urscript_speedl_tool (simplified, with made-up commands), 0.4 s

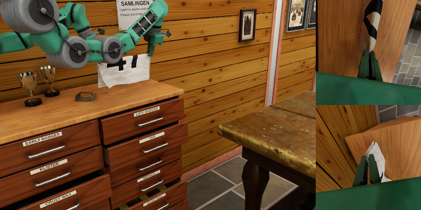R -56 217 1350, -24 92 31, 52 39 -76, 7. L -276 217 1192, 31 94 12, 51 -6 -86, 3. Base. Camera 1309, -2 34 94, 100 5 0

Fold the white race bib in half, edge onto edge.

right: speedl(in_tool([0.005, 0.196, 0.050, 0.11, -0.02, 0.02]), a=5)
right: rq_move(241)
left: speedl(in_tool([-0.032, 0.155, 0.133, -0.03, 0.01, 0.02]), a=5)
left: rq_move(241)
set_base([0.000, 0.000, 0.000])
